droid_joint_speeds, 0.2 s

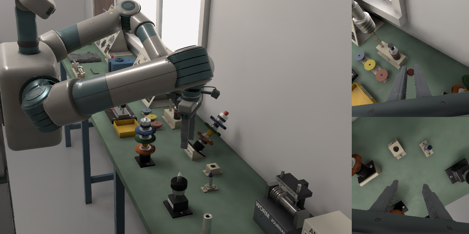R joints 118 32 -122 112 108 -67 111, 556 -159 1001, -1 0 -100, -66 -75 0, 62. L joints 110 16 -118 108 -105 89 136, 649 132 1003, 44 42 -80, 70 -71 1, 17. Torso joints 707. Base. Camera -14 -1385 1730, 35 83 -43, 93 -37 5

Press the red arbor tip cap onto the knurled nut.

[-0.18, 0.05, -0.10, -0.06, -0.19, 0.12, -0.04, 0.52, 0.18, -0.16, 0.19, 0.46, 0.14, 0.12, 0.17, 1.00, 0.003, 0.000, 0.000, 0.00]
